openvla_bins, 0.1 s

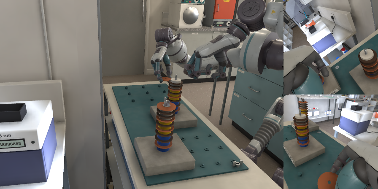R 121 -89 1232, 28 96 10, -68 27 -69, 31, tips 22 22 153, 22 92 155, 9 55 82. L 223 -53 828, -3 90 42, 99 -3 13, 29, tips 24 -24 133, 24 -92 135, 8 -54 92. Camera 506, 3 -92 -39

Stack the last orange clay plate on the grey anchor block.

126 125 110 128 128 128 35 128 128 128 128 128 128 128 128 128 135 127 121 126 128 128 63 128 128 128 128 128 128 128 128 128
